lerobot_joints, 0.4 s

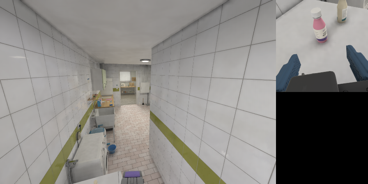R joints 15 30 12 29 -47 -27 -23, 557 -43 118, 86 24 -46, 27 -96 0, 94. Torso joints 332. Base. Camera 44 76 1131, 74 -65 -20, -66 -75 0
{"j1.pos": 14.6, "j2.pos": 30.1, "j3.pos": 12.2, "j4.pos": 29.3, "j5.pos": -47.3, "j6.pos": -26.9, "j7.pos": -22.6, "grip.pos": 100, "t1.pos": 332.2, "forward.pos": 0.0, "left.pos": 0.0, "turn_left.pos": 0.0}

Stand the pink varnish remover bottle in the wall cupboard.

{"j1.pos": 2.7, "j2.pos": 31.8, "j3.pos": 11.8, "j4.pos": 25.4, "j5.pos": -37.8, "j6.pos": -25.7, "j7.pos": -9.4, "grip.pos": 100, "t1.pos": 332.2, "forward.pos": 0.2, "left.pos": -0.3, "turn_left.pos": 0.0}
